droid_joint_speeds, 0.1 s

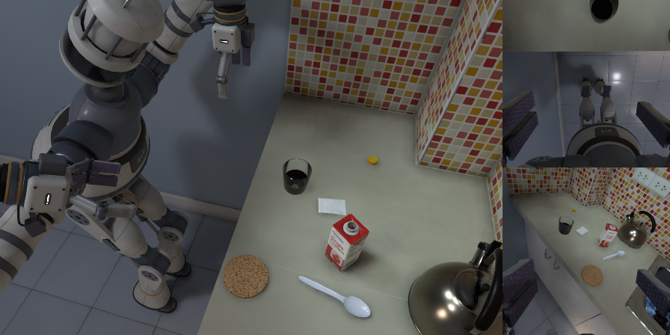R joints -3 82 -81 131 -54 -88 -2, 256 -273 1128, 71 50 -50, 68 -66 31, 120. L joints 163 20 83 79 -42 -110 65, 334 81 1123, 0 0 -100, 0 -100 0, 120. Torso joints 391. Camera 567 -591 1639, -18 63 -75, 96 27 0

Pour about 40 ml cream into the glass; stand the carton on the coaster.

[0.00, 0.00, 0.00, 0.00, 0.00, 0.00, 0.00, 0.00, 0.00, 0.00, 0.00, 0.00, 0.00, 0.00, 0.00, 0.00, 0.000]
